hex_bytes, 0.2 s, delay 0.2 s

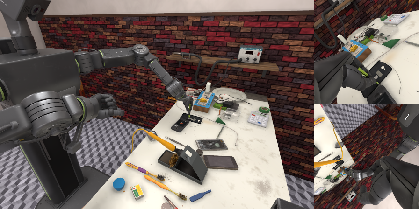R -103 242 405, 88 24 40, -46 29 84, 16, tips 14 20 91, 14 59 92, 5 37 62, -8 34 56, -18 33 50. L 191 475 797, 16 99 -6, -69 6 -72, 0, tips 16 -29 104, 14 -46 106, 5 -38 53, -8 -34 48, -17 -32 45. Camera 558, 0 48 88, 100 0 0

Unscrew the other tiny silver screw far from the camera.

7FD805802800800800CF380080080080080080080080080080080080080080080080E7F981274884AC09FFF800800800800800800800800800800800800800800800
